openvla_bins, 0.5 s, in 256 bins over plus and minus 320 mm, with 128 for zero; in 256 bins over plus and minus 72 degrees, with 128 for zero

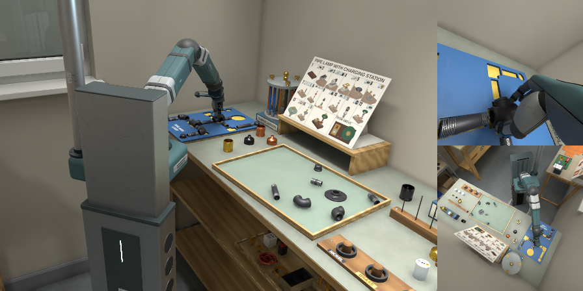R -2 -144 2026, 3 91 41, 25 -41 88, 26, tips 15 18 124, 15 73 125, 6 45 63. Base. Camera 743, 3 -91 -41

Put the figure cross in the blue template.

130 126 127 128 128 128 30 128 128 128 128 128 128 128 128 128 128 128 128
